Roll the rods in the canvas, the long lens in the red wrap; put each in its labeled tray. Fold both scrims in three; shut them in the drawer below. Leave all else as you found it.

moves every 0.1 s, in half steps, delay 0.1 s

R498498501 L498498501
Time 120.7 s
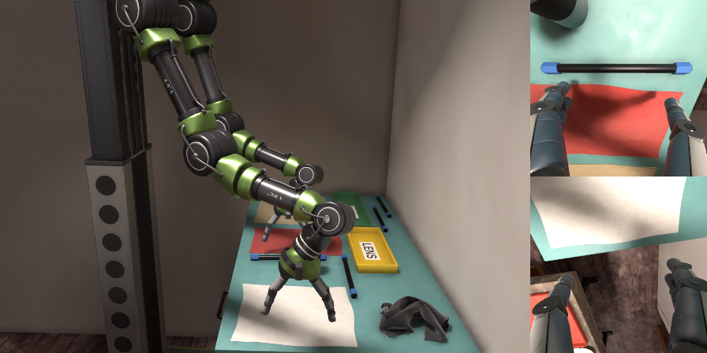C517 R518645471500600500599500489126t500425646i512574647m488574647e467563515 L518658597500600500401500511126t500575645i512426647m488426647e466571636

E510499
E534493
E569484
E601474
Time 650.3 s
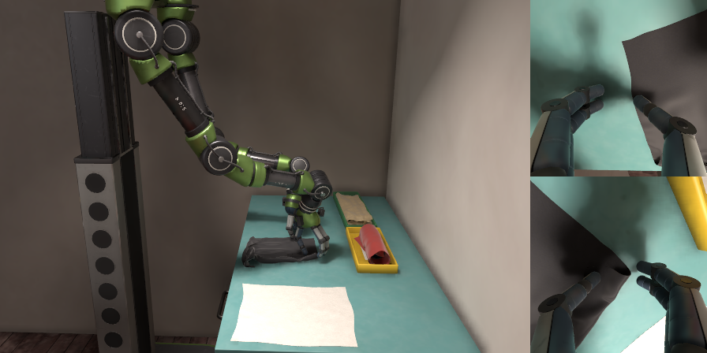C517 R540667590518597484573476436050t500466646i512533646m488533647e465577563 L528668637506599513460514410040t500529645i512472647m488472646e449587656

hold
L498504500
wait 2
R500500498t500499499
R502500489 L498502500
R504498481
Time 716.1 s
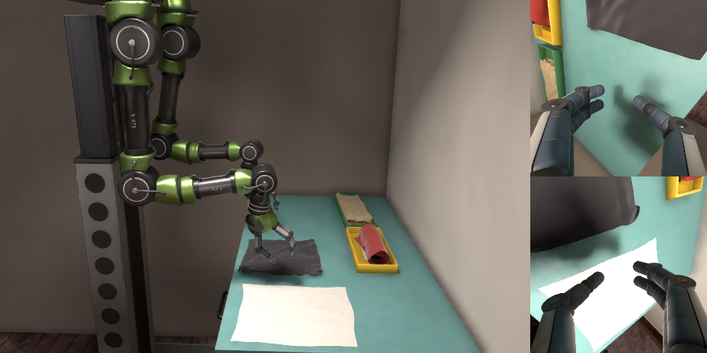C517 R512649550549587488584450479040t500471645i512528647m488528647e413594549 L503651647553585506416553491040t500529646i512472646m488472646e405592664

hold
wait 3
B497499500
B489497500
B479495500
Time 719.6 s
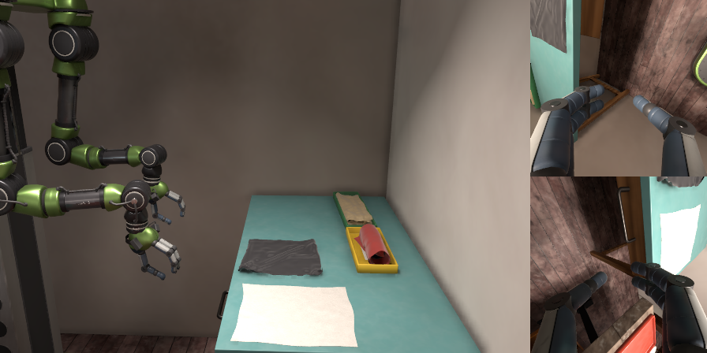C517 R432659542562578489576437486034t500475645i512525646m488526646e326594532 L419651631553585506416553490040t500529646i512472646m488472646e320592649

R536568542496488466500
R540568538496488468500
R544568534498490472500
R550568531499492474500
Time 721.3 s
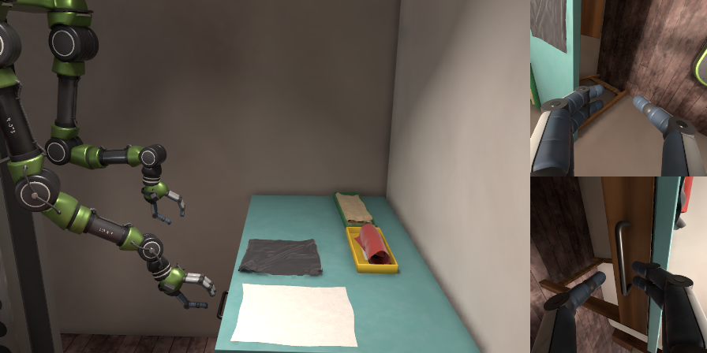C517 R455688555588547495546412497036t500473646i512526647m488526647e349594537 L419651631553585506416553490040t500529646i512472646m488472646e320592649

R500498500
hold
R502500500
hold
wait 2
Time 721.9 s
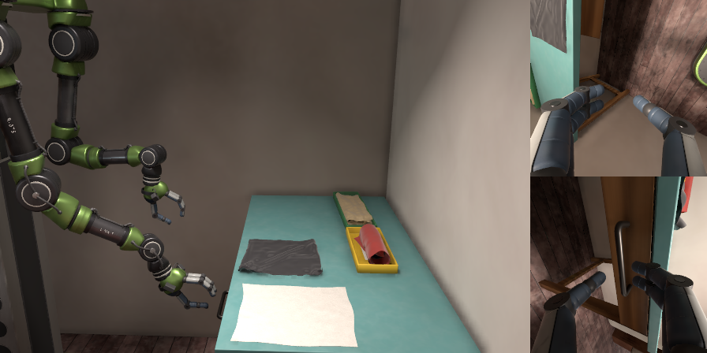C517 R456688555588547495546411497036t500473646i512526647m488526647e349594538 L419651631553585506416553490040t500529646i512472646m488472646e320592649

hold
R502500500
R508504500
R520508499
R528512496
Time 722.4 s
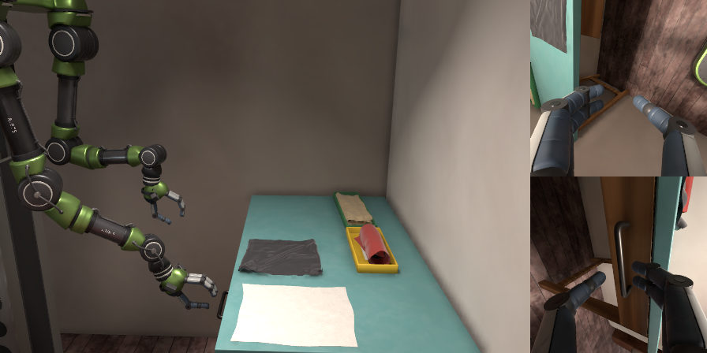C517 R457689555588546495546411497036t500473646i512526647m488526647e351593538 L418651631553585506416553490040t500529646i512472646m488472646e320592649

R534514496
R534516498
R534516498
R534516498
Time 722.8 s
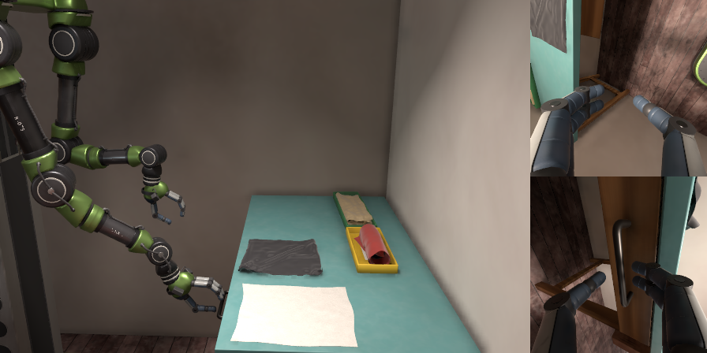C517 R463692555588546495546411497036t500473646i512526647m488526647e361591540 L419651631553585506416553490040t500529646i512472646m488472646e320592649

R528512498
R520508499500498502500
R510504499
hold
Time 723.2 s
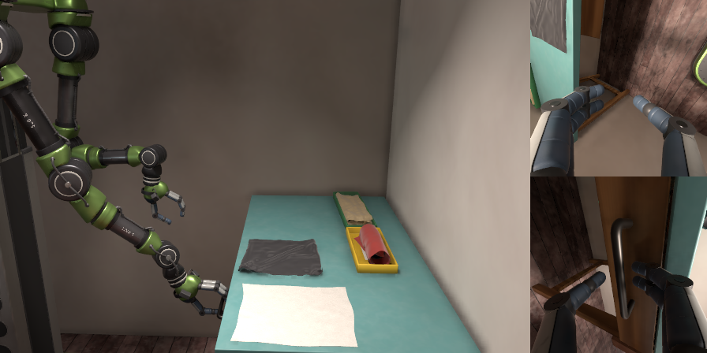C517 R467694554588547495547412497036t500473646i512526647m488526647e370588542 L419651631553585506416553490040t500529646i512472646m488472646e320592649

hold
hold
Rt500505500i500495500m500495500
Rt500506500i500494500m500494500
Rt500506500i500494500m500494500
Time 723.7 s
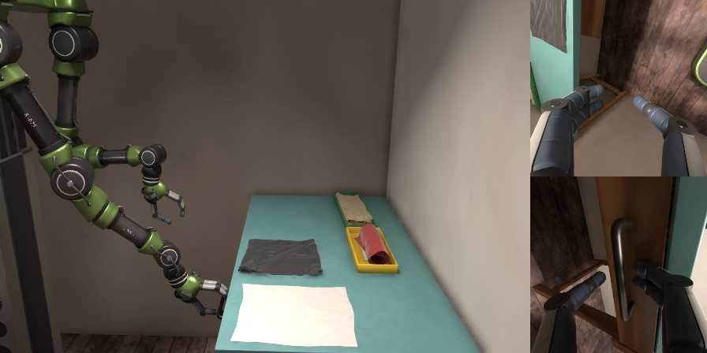C517 R467694554588547495547412497032t500475646i512524647m488524647e371587542 L418651631553585506416553490040t500529646i512472646m488472646e320592649

Rt500506500i500494500m500494500
Rt500506500i500494500m500494500
Rt500506500i500494500m500494500
Rt500506500i500494500m500494500
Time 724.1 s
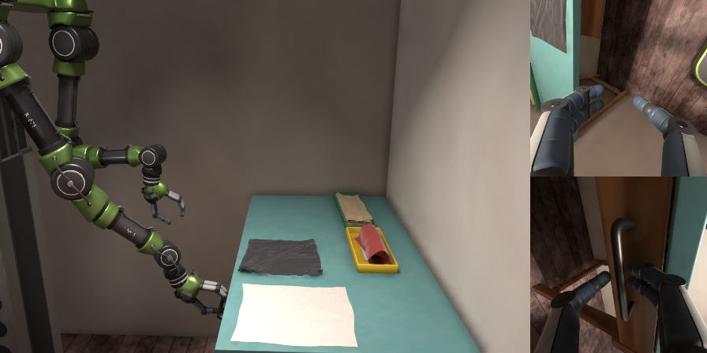C517 R467694554588547495547412497017t500483646i512517647m488517647e371587542 L419651631553585506416553490040t500529646i512472646m488472646e320592649

Rt500506500i500494500m500494500
Rt500506500i500494500m500494500
Rt500506499i500494499m500494499
Rt500506499i500493499m500493499
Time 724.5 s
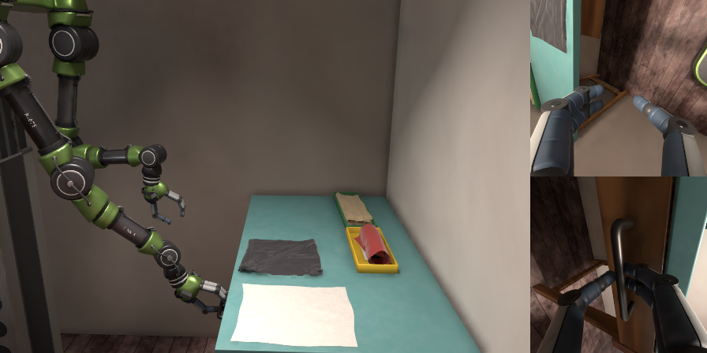C517 R467694554588547495547412497003t500490646i512510647m488510647e371587542 L419651631553585506416553490040t500529646i512472646m488472646e320592649

Rt500503499i500497499m500497499
Rt500508496i500493497m500493497
Rt500515492i500487494m500488494
Rt500520488i500483491m500484491
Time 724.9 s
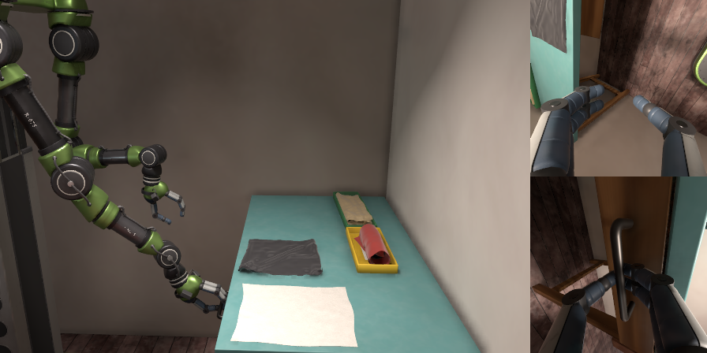C517 R468694554588547495547412497000t500494644i512506646m488507646e371587542 L419651631553585506416553490040t500529646i512472646m488472646e320592649

Rt500518489i500485492m500485492
Rt500517490i500486493
Rm500487494
hold
hold
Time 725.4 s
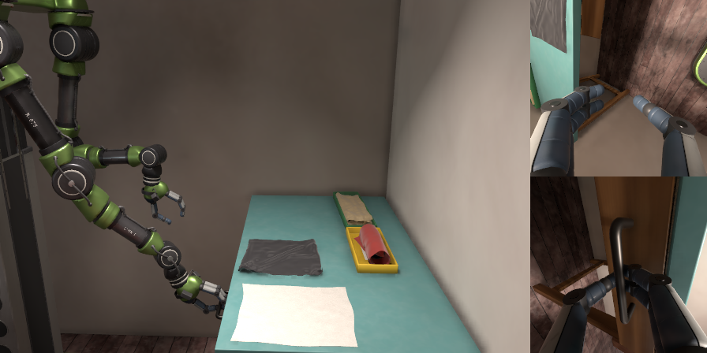C517 R467694554588547495547412497000t500497643i512503645m488503645e371587542 L419651631553585506416553490040t500529646i512472646m488472646e320592649

R496494500
R492496500
R486496501
R482496501
R480496501
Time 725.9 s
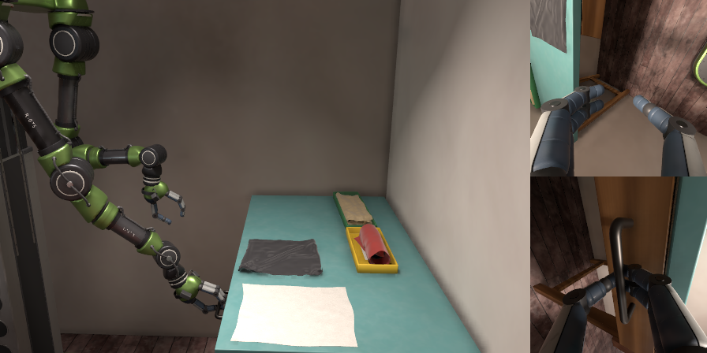C517 R466694554588547495547412497000t500497643i512503645m488503645e369588542 L419651631553585506416553490040t500529646i512472646m488472646e320592649

R480496501
R482496501
R482496501
R482496501
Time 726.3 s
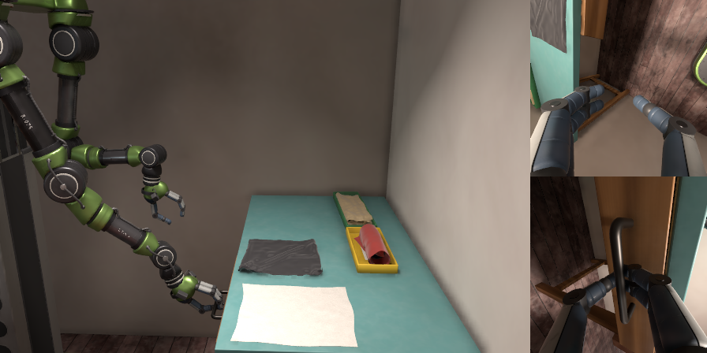C517 R464694555588547495547412497000t500497643i512503645m488503645e365590541 L419651631553585506416553490040t500529646i512472646m488472646e320592649

R482494501
R482496501
R482496501
R484496501
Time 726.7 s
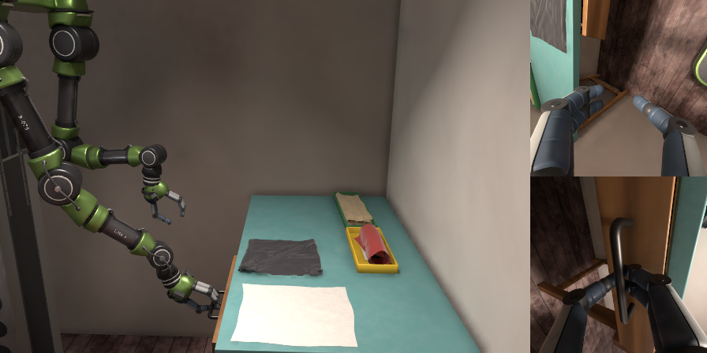C517 R461694555588547495547412497000t500497643i512502645m488503645e362591541 L419651631553585506416553490040t500529646i512472646m488472646e320592649

hold
hold
hold
hold
R490494501
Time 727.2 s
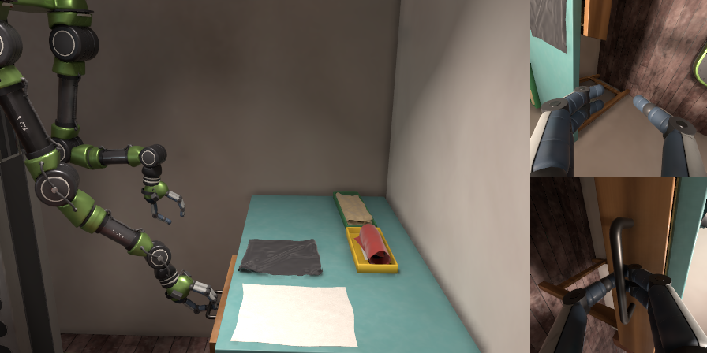C517 R460694555588547495547412497000t500497643i512502645m488503645e360591540 L419651631553585506416553490040t500529646i512472646m488472646e320592649

R476494501
R464496502
R456496502
R454496503
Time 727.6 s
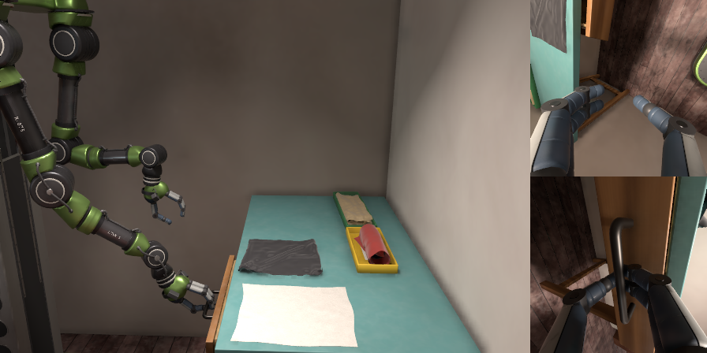C517 R456694555588547495547412497000t500497643i512502645m488503645e355592539 L419651631553585506416553490040t500529646i512472646m488472646e320592649

R452496503
R454494503
R454494503
R454496503
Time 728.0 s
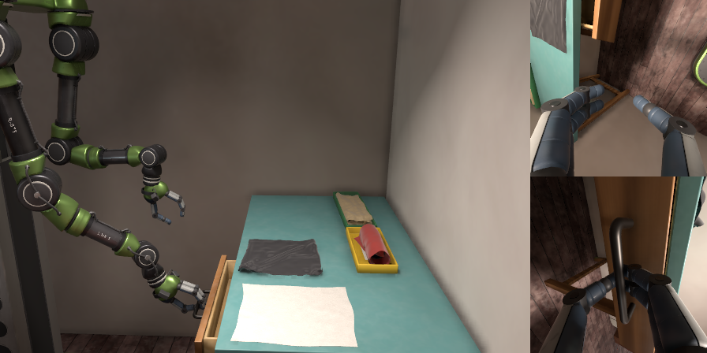C517 R449694555588548495547412497000t500497643i512502645m488503645e347594537 L419651631553585506416553490040t500529646i512472646m488472646e320592649

R454496503
R454496503
R454496503
R454494503
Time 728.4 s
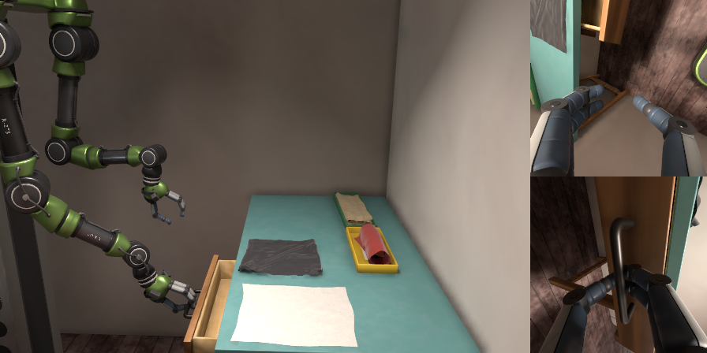C517 R442694556588547495547412497000t500497643i512502645m488503645e341594535 L419651631553585506416553490040t500529646i512472646m488472646e320592649

R454496503
R454494503
R454496503
R454494503
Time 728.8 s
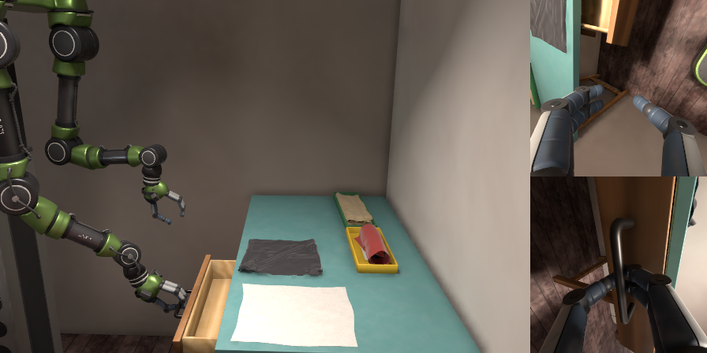C517 R435694556588547495547412497000t500497643i512502645m488503645e335595533 L419651631553585506416553490040t500529646i512472646m488472646e320592649

R454496503
R454496503
R454496503
R460494502
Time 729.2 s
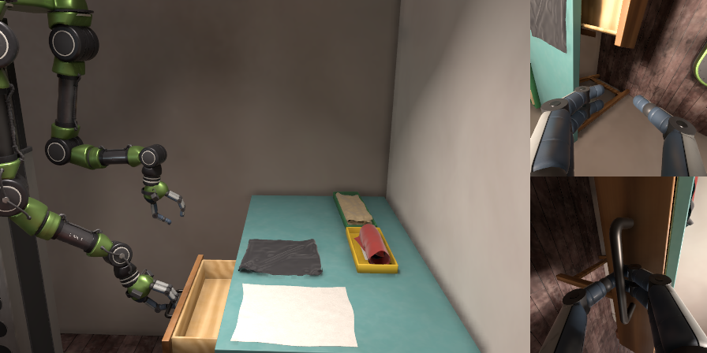C517 R428694557588547495547412497000t500497643i512502645m488503645e330594530 L419651631553585506416553490040t500529646i512472646m488472646e320592649

hold
hold
R494496500t500517490
hold
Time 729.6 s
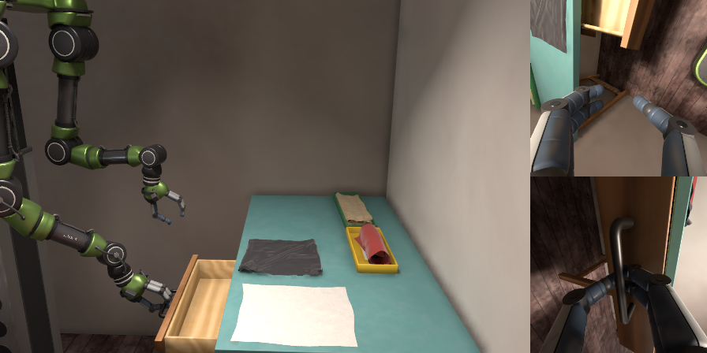C517 R425694557588547495547412497000t500497643i512502645m488503644e328594529 L419651631553585506416553490040t500529646i512472646m488472646e320592649

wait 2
R492494500
R486494501
R482494501
R482496501
R482496501
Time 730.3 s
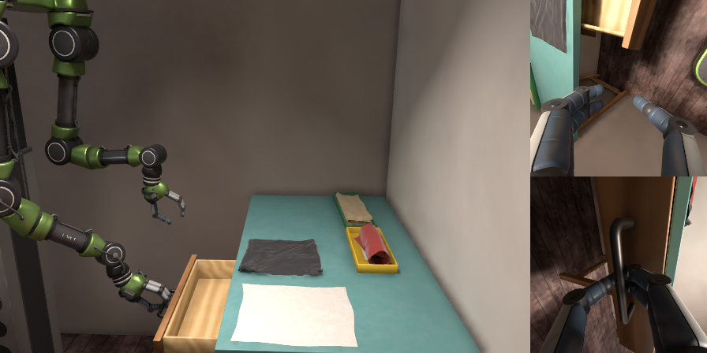C517 R424694557588547495547412497000t500497643i512502645m488503644e326594528 L419651631553585506416553490040t500529646i512472646m488472646e320592649

R482496501
R480494501
R480494501
R480496501
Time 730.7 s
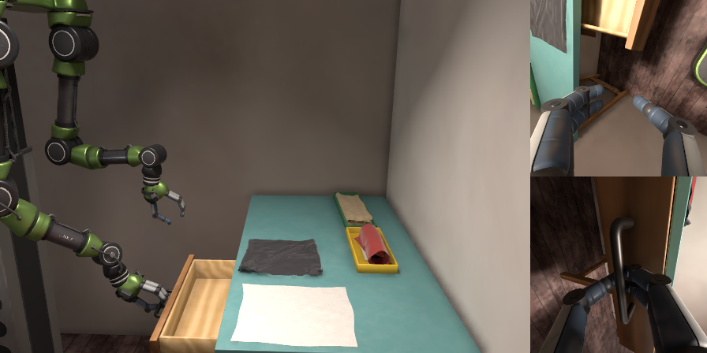C517 R421694557588547495547412497000t500497643i512502645m488503644e325594527 L419651631553585506416553490040t500529646i512472646m488472646e320592649

R482496501
R482496501
R482494501
R480494501
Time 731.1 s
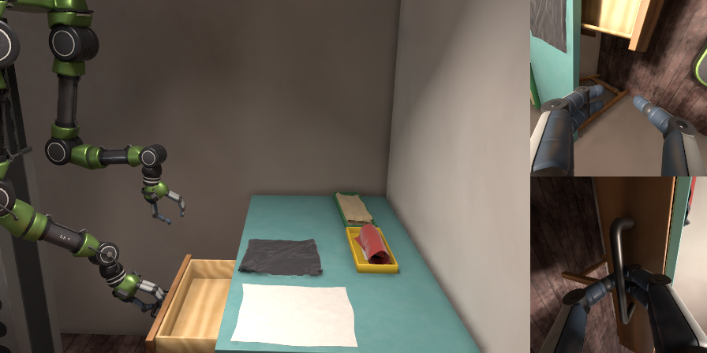C517 R419694557588547495547412497000t500497643i512502645m488503644e324594526 L419651631553585506416553490040t500529646i512472646m488472646e320592649

R480496501
R480496501
R480494501
R482494501
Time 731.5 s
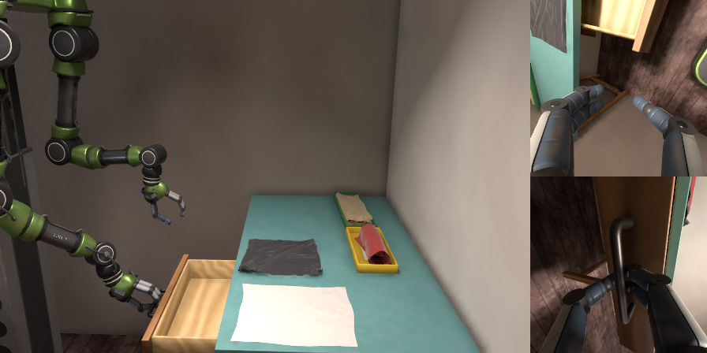C517 R416694557588547495547412497000t500497643i512502645m488503644e322593525 L419651631553585506416553490040t500529646i512472646m488472646e320592649

R482494501
R482496501
R480496501
R480496501
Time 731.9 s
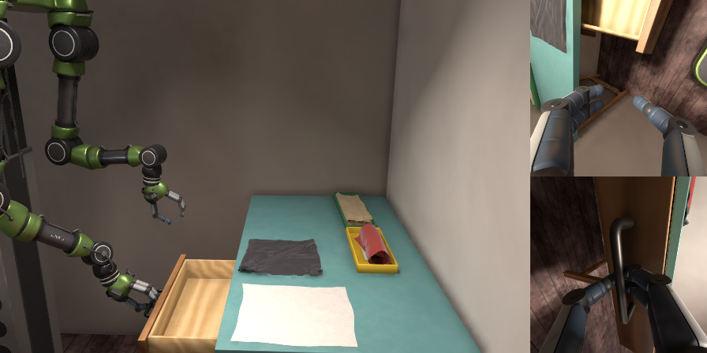C517 R414694557588547495547412497000t500497643i512502645m488503644e321593523 L419651631553585506416553490040t500529646i512472646m488472646e320592649

R480494501
R480494501
R480496501
R482496501
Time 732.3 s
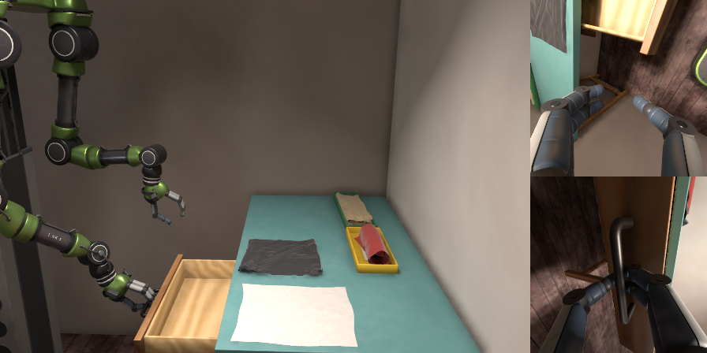C517 R411694558588547495547412497000t500497643i512502645m488503644e320593522 L419651631553585506416553490040t500529646i512472646m488472646e320592649

R482496501
R480494501
R480494501
R480494501
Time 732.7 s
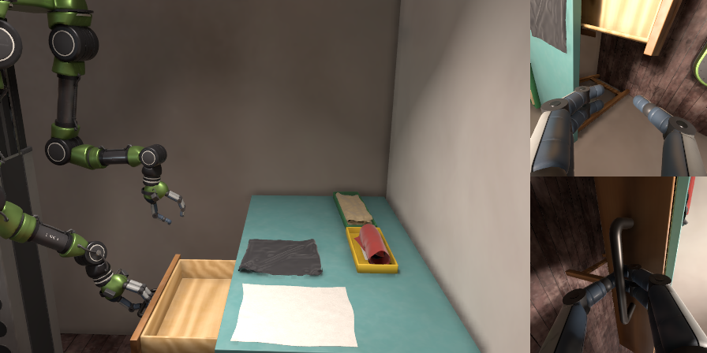C517 R409694558588547495547412497000t500497643i512502645m488503644e320592520 L419651631553585506416553490040t500529646i512472646m488472646e320592649

R482496501
R482496501
R482496501
R480494501
